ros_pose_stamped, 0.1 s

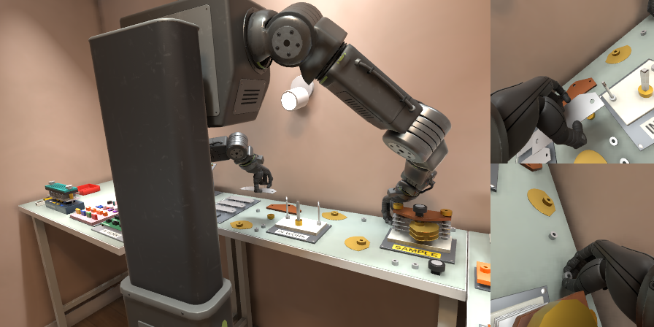R 504 -364 13, 0 0 -100, 80 60 0, 7, tips 13 29 104, 20 48 105, 5 49 105, -8 36 47, -19 35 43. L 392 29 116, -1 -8 -100, -99 15 0, 22, tips 13 -15 91, 13 -63 91, 5 -37 56, -8 -35 50, -18 -34 45. Base. Camera -497 -403 425, 85 48 -20, 47 -88 -8
right_pose: {position: {x: 0.5039, y: -0.3638, z: 0.0131}, orientation: {x: -0.446, y: -0.895, z: 0.001, w: 0.000}}
right_gripper: {position: 0.0068}
right_thumb: {thumb_x: 0.0126, thumb_y: 0.0291, thumb_z: 0.1039}
right_index: {index_x: 0.0200, index_y: 0.0484, index_z: 0.1055}
right_middle: {middle_x: 0.0051, middle_y: 0.0486, middle_z: 0.1046}
right_ring: {ring_x: -0.0083, ring_y: 0.0357, ring_z: 0.0472}
right_little: {little_x: -0.0185, little_y: 0.0350, little_z: 0.0428}
left_pose: {position: {x: 0.3923, y: 0.0285, z: 0.1162}, orientation: {x: 0.652, y: -0.757, z: 0.025, w: 0.029}}
left_gripper: {position: 0.0224}
left_thumb: {thumb_x: 0.0130, thumb_y: -0.0148, thumb_z: 0.0907}
left_index: {index_x: 0.0135, index_y: -0.0630, index_z: 0.0914}
left_middle: {middle_x: 0.0051, middle_y: -0.0367, middle_z: 0.0563}
left_ring: {ring_x: -0.0081, ring_y: -0.0345, ring_z: 0.0502}
left_little: {little_x: -0.0176, little_y: -0.0338, little_z: 0.0453}
base: {forward: 0.0000, left: 0.0000, turn_left: 0.000}

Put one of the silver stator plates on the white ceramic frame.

right_pose: {position: {x: 0.5038, y: -0.3639, z: 0.0127}, orientation: {x: -0.446, y: -0.895, z: 0.001, w: 0.000}}
right_gripper: {position: 0.0000}
right_thumb: {thumb_x: 0.0137, thumb_y: 0.0390, thumb_z: 0.1009}
right_index: {index_x: 0.0188, index_y: 0.0425, index_z: 0.1035}
right_middle: {middle_x: 0.0049, middle_y: 0.0457, middle_z: 0.1031}
right_ring: {ring_x: -0.0084, ring_y: 0.0355, ring_z: 0.0474}
right_little: {little_x: -0.0180, little_y: 0.0343, little_z: 0.0435}
left_pose: {position: {x: 0.3982, y: -0.0519, z: 0.1226}, orientation: {x: 0.653, y: -0.756, z: 0.028, w: 0.029}}
left_gripper: {position: 0.0078}
left_thumb: {thumb_x: 0.0132, thumb_y: -0.0188, thumb_z: 0.0897}
left_index: {index_x: 0.0135, index_y: -0.0587, index_z: 0.0906}
left_middle: {middle_x: 0.0051, middle_y: -0.0367, middle_z: 0.0562}
left_ring: {ring_x: -0.0083, ring_y: -0.0338, ring_z: 0.0509}
left_little: {little_x: -0.0173, little_y: -0.0338, little_z: 0.0452}
